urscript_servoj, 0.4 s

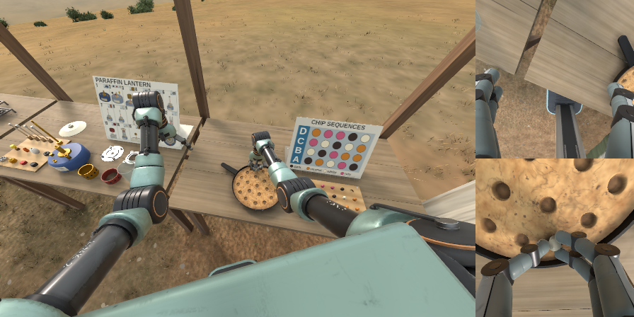R joints 36 0 47 0 -83 -66, 597 -238 42, 0 0 -100, 41 91 0, 5, tips 0 -15 144, 12 9 146, -12 6 146. L joints 48 -10 66 -8 -114 95, 629 151 267, 0 0 -100, 0 -100 0, 126, tips 0 75 145, 12 -74 147, -12 -74 147. Torso joints 859. Base. Camera 129 -18 793, 59 -14 -79, -23 -97 0
servoj([0.6324, 0.0010, 0.8133, 0.0016, -1.4403, -1.1520]) # right
rq_move(244) # right
set_thumb([0.000, -0.015, 0.144]) # right
set_index([0.012, 0.009, 0.146]) # right
set_middle([-0.012, 0.006, 0.146]) # right
servoj([0.8441, -0.1813, 1.1434, -0.1322, -1.9912, 1.6536]) # left
rq_move(0) # left
set_thumb([0.000, 0.075, 0.145]) # left
set_index([0.012, -0.074, 0.147]) # left
set_middle([-0.012, -0.074, 0.147]) # left
set_torso([0.859])
set_base([0.000, 0.000, 0.0000])

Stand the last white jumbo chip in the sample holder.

servoj([0.5876, 0.0181, 0.9605, 0.0159, -1.5434, -1.1618]) # right
rq_move(255) # right
set_thumb([0.000, -0.008, 0.142]) # right
set_index([0.012, 0.001, 0.143]) # right
set_middle([-0.012, 0.001, 0.144]) # right
set_base([0.000, 0.000, 0.0001])
